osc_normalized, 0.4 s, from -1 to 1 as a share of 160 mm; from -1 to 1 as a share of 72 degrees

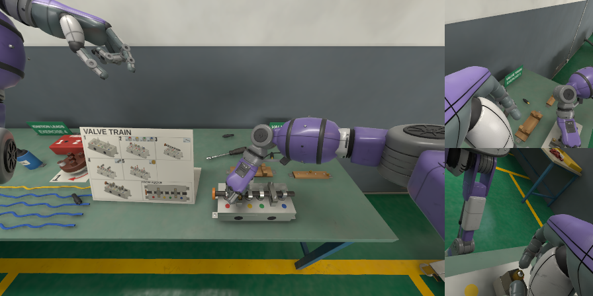R 377 -56 110, -3 4 -100, -70 72 5, 9, tips 18 30 107, 18 64 108, 6 43 74, -10 40 66. L 462 223 489, -40 -49 -78, -77 64 0, 25, tips 15 -19 125, 15 -75 125, 6 -43 74, -10 -40 66. Base. Head 0 42. Camera 117 0 576, 74 0 -67, 0 -100 0

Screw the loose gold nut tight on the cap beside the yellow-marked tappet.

[-0.007, 0.002, -0.005, -0.003, 0.000, 0.165, 0.81, 0.000, 0.000, 0.000, 0.000, 0.000, 0.000, 0.000, 0.000, 0.000, 0.000, 0.000, 0.000, 0.000, 0.000, 0.000, 0.000, 0.000, 0.000, 0.48, 0.000, 0.000, 0.000, 0.000, 0.000, 0.000, 0.000, 0.000, 0.000, 0.000, 0.000, 0.000, 0.000, 0.000, 0.000, 0.000, 0.000]
